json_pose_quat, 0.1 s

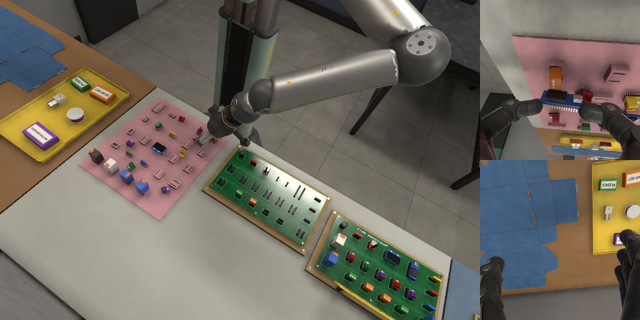R 536 -448 334, 0 0 -100, 0 100 0, 126, tips 0 -75 145, 23 74 147, 0 74 147, -23 74 147. L 358 173 34, -3 -49 -87, 100 0 -4, 36, tips 0 28 129, 23 -100 132, 0 -26 130, -23 -98 133. Base. Camera 795 484 728, -51 -21 -84, -56 82 13
{"right": {"position": [0.536, -0.448, 0.334], "rotation": [0.001, 0.000, -1.000, 0.000], "gripper": 0.126, "thumb": [0.000, -0.075, 0.145], "index": [0.023, 0.074, 0.147], "middle": [0.000, 0.074, 0.147], "ring": [-0.023, 0.074, 0.147]}, "left": {"position": [0.358, 0.173, 0.034], "rotation": [0.167, 0.679, 0.688, -0.194], "gripper": 0.036, "thumb": [0.000, 0.028, 0.129], "index": [0.023, -0.100, 0.132], "middle": [0.000, -0.026, 0.130], "ring": [-0.023, -0.098, 0.133]}, "base": [0.000, 0.000, 0.000]}

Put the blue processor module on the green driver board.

{"left": {"position": [0.358, 0.173, 0.036], "gripper": 0.022, "thumb": [0.000, 0.025, 0.128], "index": [0.023, -0.100, 0.131], "middle": [0.000, -0.021, 0.128]}}
